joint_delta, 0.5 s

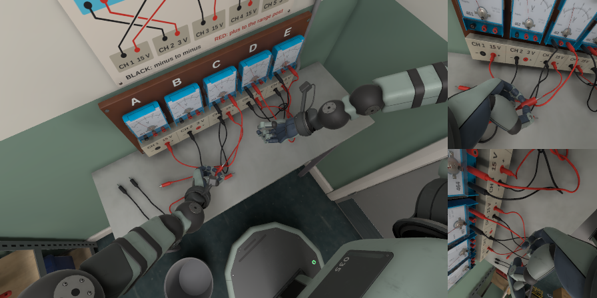R joints 123 73 32 132 13 9 80, 453 -173 174, 64 77 -4, 1 -7 -100, 11, tips 14 23 90, 14 57 91, 5 36 62, -8 34 55. L joints 109 15 27 114 -13 24 18, 450 -28 91, -16 -81 -57, -93 -7 37, 2, tips 15 -28 90, 16 -46 92, 5 -38 53, -9 -36 47. Torso joints 760. Base. Camera 290 88 762, 29 -24 -93, -66 -75 -1

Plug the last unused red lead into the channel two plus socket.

R500500500500500500500499t499500500i500499500m500500500r500500500 L468527575433586431821498t501492496i502508496m500500500r500501501 B500500500
